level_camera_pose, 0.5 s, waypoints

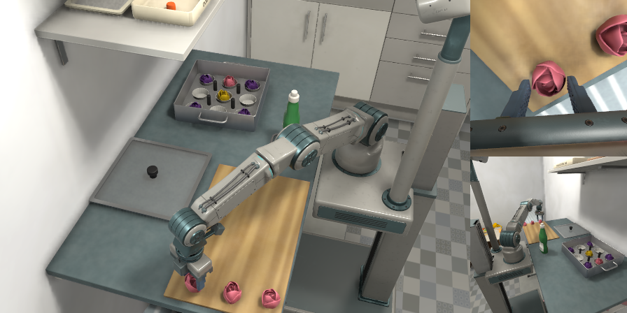R -114 1091 646, -1 100 0, 70 1 -72, 50. Base. Camera 2118, 0 70 71, 100 0 0
R472773412499600500570501428050 B500500500

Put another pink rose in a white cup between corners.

R472773412499600500570501428047
